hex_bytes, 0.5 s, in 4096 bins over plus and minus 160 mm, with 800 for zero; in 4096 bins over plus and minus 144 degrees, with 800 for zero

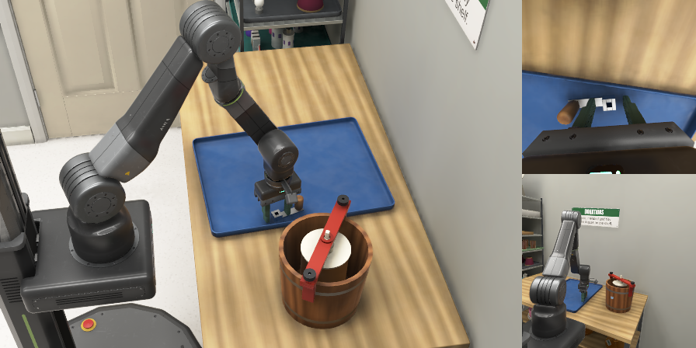R 52 1382 1226, 0 100 0, -90 0 -44, 50. Base. Camera 2204, 1 71 70, 100 -1 0

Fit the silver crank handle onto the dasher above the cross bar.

8098067E07FD8017FCFFF800800800
